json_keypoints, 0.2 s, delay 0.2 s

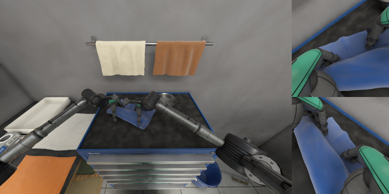R 493 50 129, -8 21 -98, 98 18 -4, 96, tips 15 -13 123, 21 106 124, 4 106 125, -12 106 121, -28 104 102. L 521 166 129, -8 -20 -98, -98 18 4, 96, tips 15 12 123, 21 -106 124, 4 -107 125, -12 -108 121, -27 -103 103. Base. Head 0 36. Camera 100 0 579, 79 0 -61, 0 -100 0
{"right": {"points": [502.9, 25.1, 246.3, 436.2, 39.2, 131.8, 550.1, 60.5, 126.8], "thumb": [14.9, -12.6, 122.6], "index": [21.0, 106.0, 124.1], "middle": [4.4, 105.9, 125.4], "ring": [-12.3, 106.3, 120.9], "little": [-28.4, 104.1, 102.4]}, "left": {"points": [531.0, 190.1, 246.6, 464.5, 176.2, 131.9, 578.4, 155.1, 127.0], "thumb": [14.6, 12.3, 123.0], "index": [20.8, -105.7, 124.2], "middle": [3.6, -106.9, 125.2], "ring": [-12.4, -107.8, 121.1], "little": [-27.5, -102.9, 103.0]}, "base": [0.0, 0.0, 0.000], "head": [-0.001, 0.629]}

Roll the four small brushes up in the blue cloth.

{"right": {"points": [515.7, 24.5, 243.8, 448.8, 38.6, 129.4, 562.7, 59.8, 124.1], "thumb": [15.2, -11.7, 122.9], "index": [20.9, 106.1, 124.2], "middle": [4.2, 106.2, 125.5], "ring": [-12.3, 107.3, 121.9], "little": [-28.3, 104.3, 102.4]}, "left": {"points": [521.7, 191.3, 244.4, 454.4, 177.4, 130.2, 568.3, 156.2, 124.5], "thumb": [14.7, 12.3, 123.1], "index": [20.7, -105.9, 124.3], "middle": [3.3, -106.3, 125.4], "ring": [-12.4, -105.8, 122.3], "little": [-27.8, -104.8, 101.8]}, "base": [-0.1, 0.0, 0.000], "head": [-0.003, 0.629]}
